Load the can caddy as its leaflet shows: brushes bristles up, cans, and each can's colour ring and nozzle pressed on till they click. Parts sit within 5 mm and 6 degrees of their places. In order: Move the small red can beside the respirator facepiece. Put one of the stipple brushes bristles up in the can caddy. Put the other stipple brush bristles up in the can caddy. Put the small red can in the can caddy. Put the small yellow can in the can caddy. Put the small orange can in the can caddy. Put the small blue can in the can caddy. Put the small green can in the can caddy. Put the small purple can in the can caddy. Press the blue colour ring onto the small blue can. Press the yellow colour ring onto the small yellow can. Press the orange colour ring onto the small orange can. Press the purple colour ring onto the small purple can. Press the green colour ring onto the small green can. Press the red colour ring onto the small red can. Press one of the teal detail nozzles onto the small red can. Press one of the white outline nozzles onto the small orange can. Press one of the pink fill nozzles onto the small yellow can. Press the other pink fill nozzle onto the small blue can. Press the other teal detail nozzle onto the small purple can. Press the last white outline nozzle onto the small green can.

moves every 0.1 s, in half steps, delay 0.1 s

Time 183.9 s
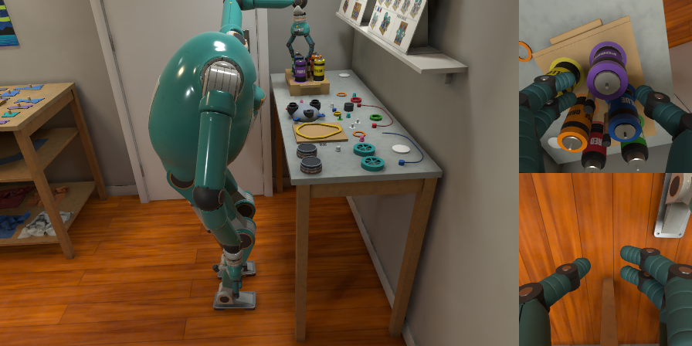C531 R469780503499600500496500600030t500476645i512523647m488523647e458652477 L546606702504600501407503536060t500540646i512462647m488462647e470548712

L545500434504510486500
L553514422504510486500
L557520419504510488500
L558524416502510489500
L559526418502508487500
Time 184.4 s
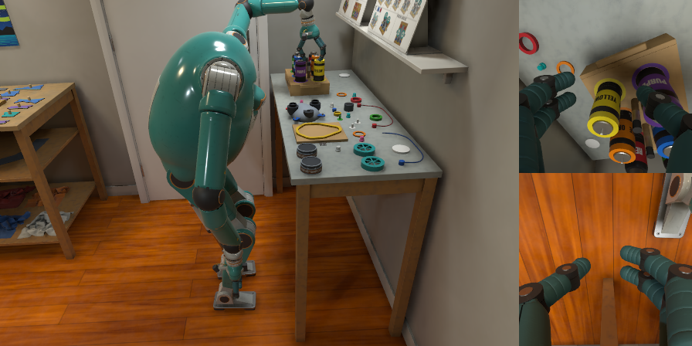C531 R468780503499600500496500600030t500476645i512523647m488523647e458652477 L559608683516599504412513545061t500541645i512462647m488462647e482557715

L559530418502508487500e587554489
L559532420502508487500e583548482
L560536422504510486500
L558540423504510486500
L559538425502508487500
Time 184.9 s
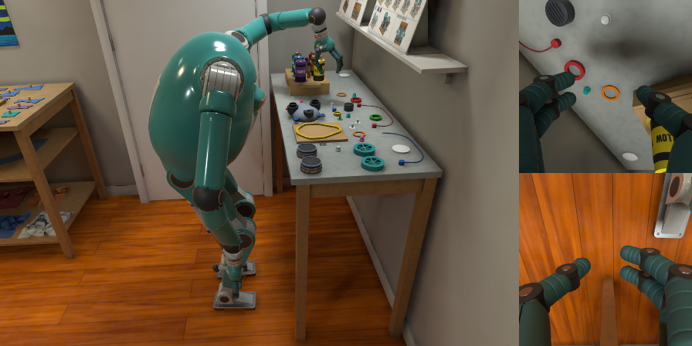C531 R468780502499600500496500600030t500476645i512523647m488523647e458652477 L576617660529596505418522553062t500541645i512462647m488462647e506572711

L559540425502508487500
L559540425504508486500
L559540425504508486500
L559538425504510486500
L559536425502510487500
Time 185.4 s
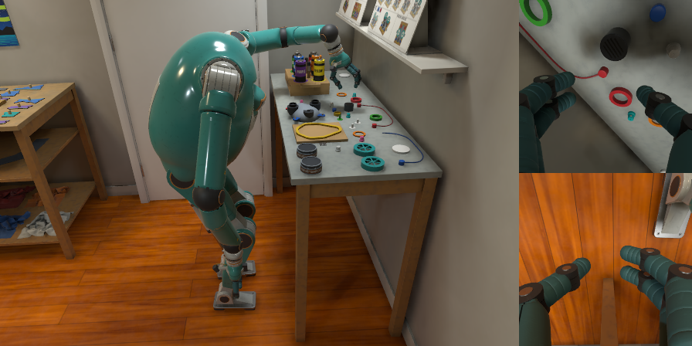C531 R468780502499600500496500600030t500476645i512523647m488523647e458652477 L592628639540591504425530559062t500541645i512462647m488462647e525585699

L560536422502508487500e549528441
L558536423504508486500
L558536423504510486500
L555534428502508487500
L544530444502506489500
